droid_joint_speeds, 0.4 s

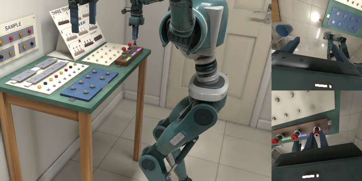R joints 107 62 -109 119 -85 83 -124, 393 -263 958, 0 0 -100, -2 -100 0, 19. L joints 10 130 1 94 130 -98 4, 333 464 1205, 0 0 -100, 0 -100 0, 110. Torso joints 386. Base. Camera -126 1332 1466, 26 -85 -45, -95 -32 5

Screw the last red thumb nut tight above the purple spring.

[-0.04, 0.00, -0.02, 0.00, -0.04, -0.04, 0.00, 0.88, 0.00, 0.00, 0.00, 0.00, 0.00, 0.00, 0.00, 0.00, 0.000, 0.000, 0.000, 0.000]
